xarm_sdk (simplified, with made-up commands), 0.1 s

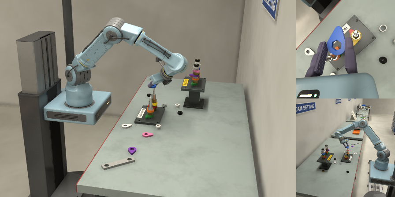R 501 -68 176, -59 39 -71, 55 83 0, 34. Base. Camera 790 -1773 783, -17 91 -37, 98 20 2
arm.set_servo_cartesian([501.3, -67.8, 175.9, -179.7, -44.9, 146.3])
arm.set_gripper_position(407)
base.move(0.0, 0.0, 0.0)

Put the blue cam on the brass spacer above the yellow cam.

arm.set_servo_cartesian([503.7, -33.0, 167.6, -180.4, -44.8, 138.9])
arm.set_gripper_position(293)
